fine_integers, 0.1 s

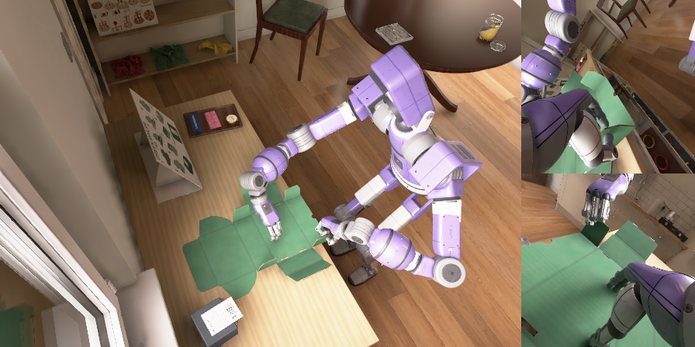R 571 -33 17, 1 0 -100, -18 98 0, 84, tips 15 -2 124, 21 96 126, 4 97 125, -12 97 121. L 415 110 50, 31 0 -95, 0 100 0, 5, tips 17 -31 107, 18 -60 108, 6 -43 74, -10 -40 66. Base. Camera 962 622 1377, -27 -53 -80, -90 42 3
57073,-3340,1720,-2803,31225,31,8355,1504,-219,12439,2141,9605,12580,398,9666,12516,-1240,9684,12133,41498,11031,4953,-6,28228,-10,507,1717,-3135,10664,1808,-5961,10810,621,-4322,7421,-991,-4033,6608,0,0,0

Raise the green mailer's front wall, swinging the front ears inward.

56981,-3411,876,-2793,31306,-409,8555,1497,-242,12506,2144,9598,12583,298,9969,12617,-1247,9692,12138,41577,11053,4900,-6,28241,-15,0,1771,-3464,10668,1907,-5464,10814,614,-4341,7474,-993,-4060,6629,-2,1,0
